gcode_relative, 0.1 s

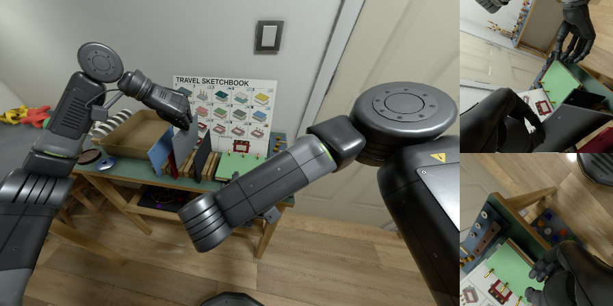R 454 10 892, 99 -7 -13, -14 -15 -98, 14, tips 15 33 124, 21 60 125, 4 64 126, -12 61 122, -28 63 109. L 562 178 998, 42 -5 -91, 12 99 0, 0, tips 15 -40 124, 17 -53 125, 7 -44 66, -9 -40 59, -21 -41 53. Base. Head 4 33. Camera 172 8 1260, 73 6 -68, 7 -100 -1

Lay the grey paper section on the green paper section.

T1 G91 G1 X-3.0 Y4.0 Z4.0 A1.5 B-2.4 C3.1 S12.1
T1 M100 (middle) 0.0 -1.2 -0.2
T2 G91 G1 X-0.6 Y0.1 Z21.7 A-0.3 B0.0 C0.0 S0.0
